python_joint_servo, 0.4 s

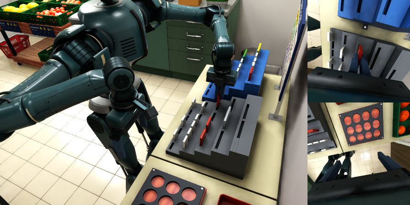R joints 137 89 -124 132 -80 100 -136, 299 -348 283, 0 0 -100, 0 -100 0, 110. L joints 76 32 -89 102 -102 87 -20, 434 103 136, 0 0 -100, 100 0 0, 7. Torso joints 474. Base. Camera 589 -691 756, -41 66 -63, 89 45 -10
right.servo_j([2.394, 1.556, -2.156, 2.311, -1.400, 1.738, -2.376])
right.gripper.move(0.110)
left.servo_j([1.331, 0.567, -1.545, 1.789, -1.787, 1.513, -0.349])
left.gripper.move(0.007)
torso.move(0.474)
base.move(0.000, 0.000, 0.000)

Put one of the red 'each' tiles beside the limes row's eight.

left.servo_j([1.397, 0.763, -1.481, 1.811, -1.699, 1.565, -0.531])
left.gripper.move(0.000)
